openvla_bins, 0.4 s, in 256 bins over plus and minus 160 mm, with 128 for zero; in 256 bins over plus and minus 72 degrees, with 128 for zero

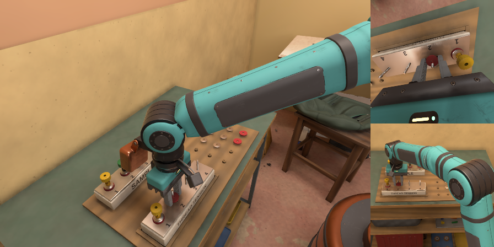R -32 186 573, 4 81 59, -56 51 -66, 29. Camera 1279, -4 -81 -59

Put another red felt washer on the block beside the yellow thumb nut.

128 131 130 128 128 128 3
